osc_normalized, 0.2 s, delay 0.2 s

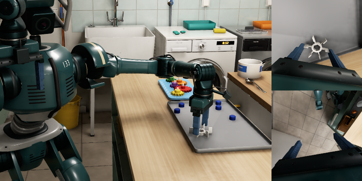R 350 -226 294, 0 0 -100, 0 100 0, 110. L 446 415 30, -1 0 -100, 32 -95 0, 83. Base. Camera 1223 -627 603, -70 64 -32, 68 74 0

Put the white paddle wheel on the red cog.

[0.000, 0.000, 0.000, 0.000, 0.000, 0.000, -1.00, -0.091, 0.080, 0.172, -0.002, 0.000, -0.014, -0.32, 0.000, 0.000, 0.000]
